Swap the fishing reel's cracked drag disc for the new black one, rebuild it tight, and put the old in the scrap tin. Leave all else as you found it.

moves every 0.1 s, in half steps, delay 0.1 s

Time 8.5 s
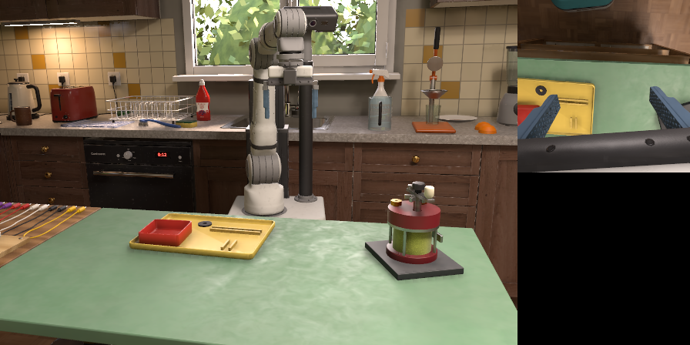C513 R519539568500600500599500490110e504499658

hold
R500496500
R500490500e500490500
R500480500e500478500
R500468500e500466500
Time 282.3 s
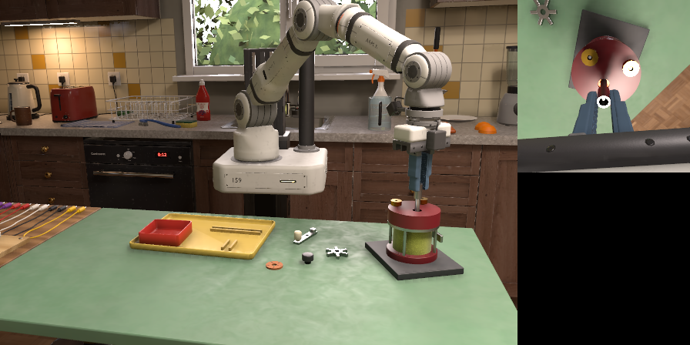C513 R579568488500600500587500549015e536480565

R498538501
R498530501
R500518500
R500508500
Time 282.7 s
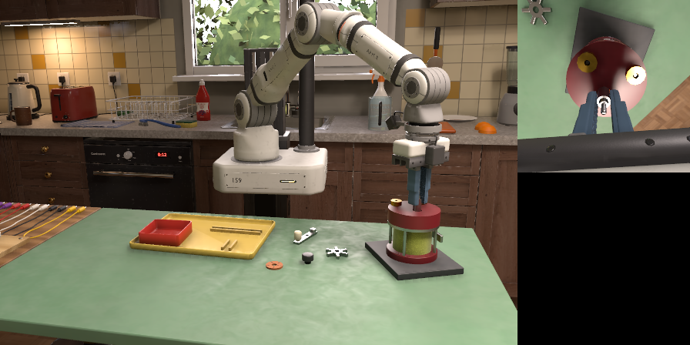C513 R579574488500600500587500549015e537482564

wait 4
R501500502500500500512
hold
hold
hold
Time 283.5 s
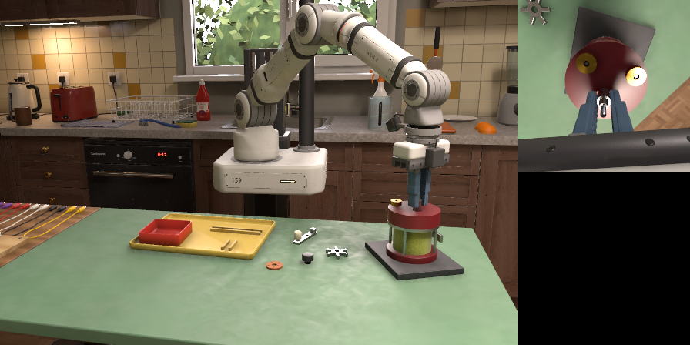C513 R579574488500600500587500549022e537482564

hold
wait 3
R500484500
R500468500
R500448500
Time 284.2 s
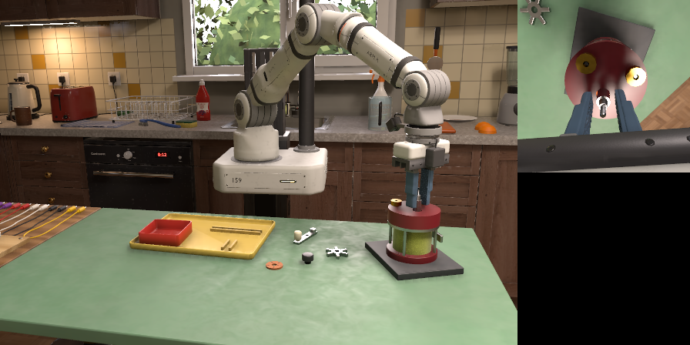C513 R579573488500600500587500549027e537481564

R497440499499498498533
R488440503500488500500
R475454509500478500500
R453484516500468500500
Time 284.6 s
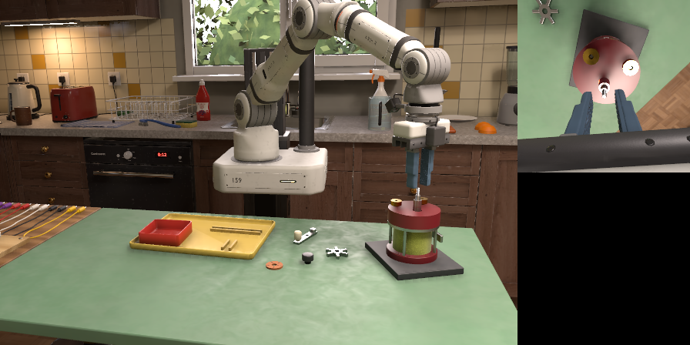C513 R577561489500600500584500554034e534476567

R433516521500460500500
R415548526500450500500
R408568528500444500500
R408582528500440500500
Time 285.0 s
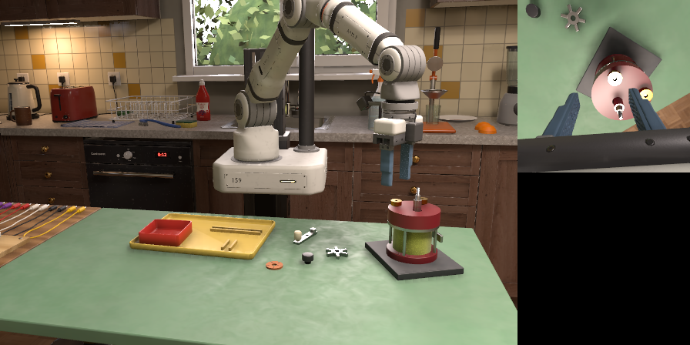C513 R563566493500600500564500577060e526469570

R413588527500440500500
R420592527501440502500
R428590525501442502500
R447576517500454500500
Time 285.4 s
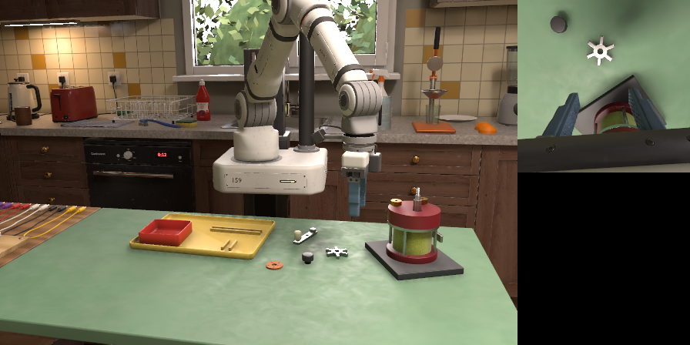C513 R546584499500600500528500596060e521470567

R468558509500468500500
R487532506500482500500
hold
hold
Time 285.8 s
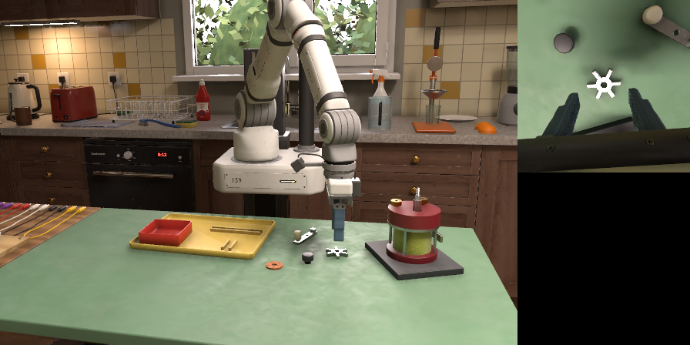C513 R540595501500600500507500600060e520472565

hold
hold
hold
R500516500
R500536500
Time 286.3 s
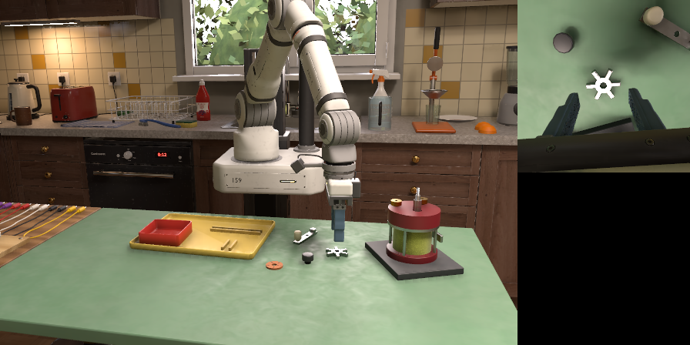C513 R540595501500600500507500600060e520473564

R500546500
R498542501
R498532501
R498524501
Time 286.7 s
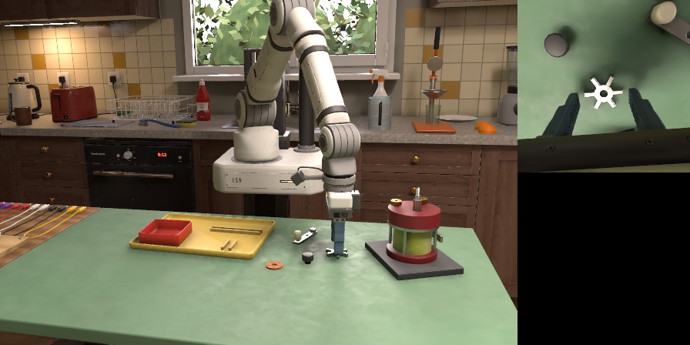C513 R540603501500600500507500600060e521477560

R500514500
R500508500
hold
R500500500500500500460
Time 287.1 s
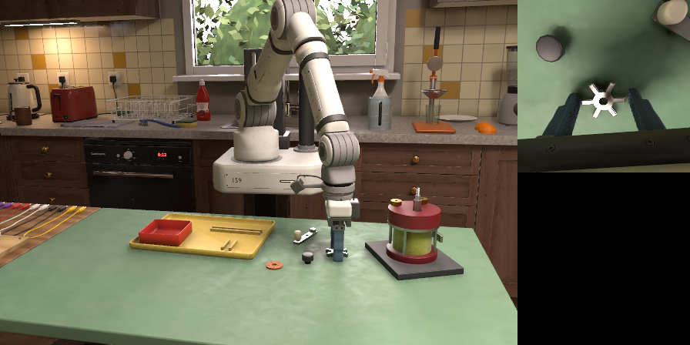C513 R540606501500600500507500600059e521478560

R500500500500500500460
R500500500500500500460
R500500500500500500460
R500500500500500500490
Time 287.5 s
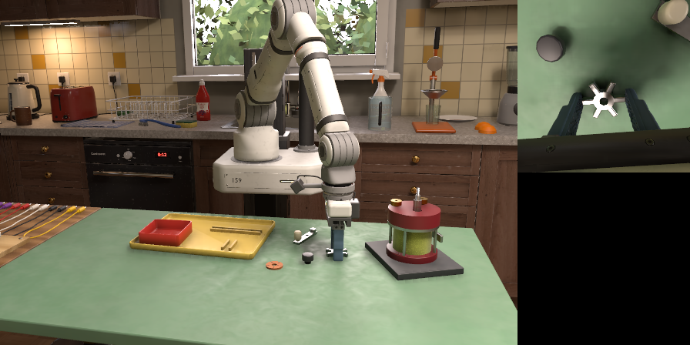C513 R540606500500600500507500600051e521478560

R500500500500500500490
R500500500500500500490
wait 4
R500488500
R500468500500494500500
R504428500500462500500
R510396496500426500500
